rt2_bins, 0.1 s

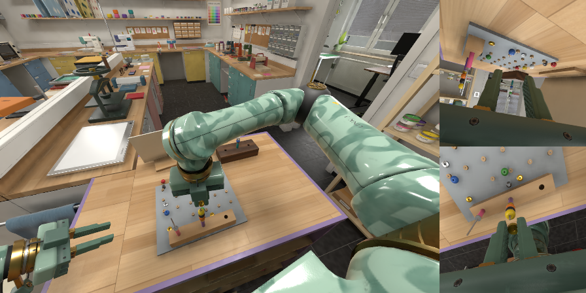R 338 -77 192, 0 0 -100, -26 -97 0, 14. L 405 182 111, 21 -79 -57, 97 25 0, 30. Base. Head -25 41. Camera 136 -35 552, 69 -32 -65, -43 -90 0

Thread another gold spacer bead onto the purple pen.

0 127 129 127 129 127 128 255 128 128 128 128 128 128 184 128 128 128 128 128
